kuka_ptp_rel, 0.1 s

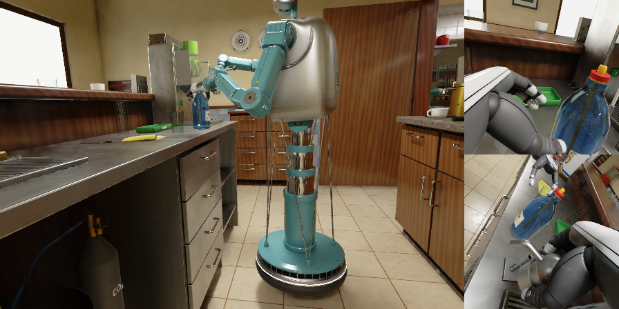R joints 85 34 -70 63 108 -81 -60, 560 -181 1113, 1 1 -100, 6 100 1, 36, tips 14 20 124, 21 71 125, 4 71 125. L joints 9 28 -13 128 24 -56 69, 484 147 1064, 36 -72 -59, -92 -37 -12, 60, tips 15 -11 124, 21 -85 126, 4 -86 125. Torso joints 396. Base. Camera -274 1358 1026, 43 -89 -18, -90 -43 -4

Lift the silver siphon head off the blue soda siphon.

R: PTP_REL {A1 -1.92, A2 0.23, A3 -1.29, A4 -1.55, A5 0.57, A6 1.91, A7 -3.10}
R: GRIP(21.4)
L: PTP_REL {A1 6.40, A2 1.96, A3 -2.52, A4 0.40, A5 2.81, A6 -6.94, A7 -2.20}
L: GRIP(49.6)
L: SET_thumb({thumb_x 0.0, thumb_y -0.9, thumb_z 0.1})
L: SET_index({index_x 0.0, index_y -3.6, index_z 0.1})
L: SET_middle({middle_x 0.0, middle_y -2.9, middle_z 0.0})
